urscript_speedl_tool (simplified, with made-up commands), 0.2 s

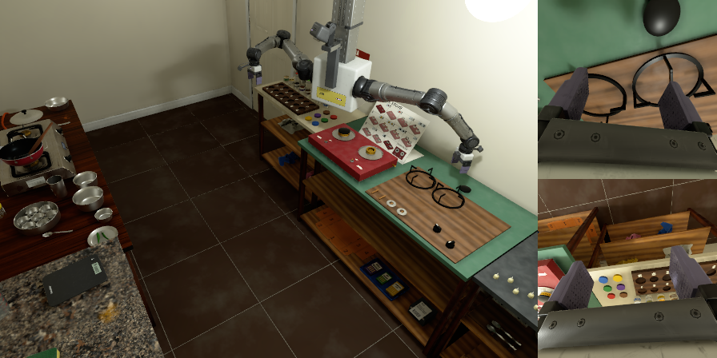R -103 1027 2321, 0 100 0, -53 0 85, 94. L 1049 1242 1633, 0 100 0, 9 0 -100, 87. Base. Camera 2165, -1 63 78, 100 1 0

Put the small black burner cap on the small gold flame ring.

right: speedl(in_tool([0.000, 0.000, 0.000, 0.00, 0.00, 0.00]), a=5)
right: rq_move(0)
left: speedl(in_tool([0.000, 0.000, 0.000, 0.00, 0.00, 0.00]), a=5)
left: rq_move(20)
set_base([0.054, 0.162, 0.10])
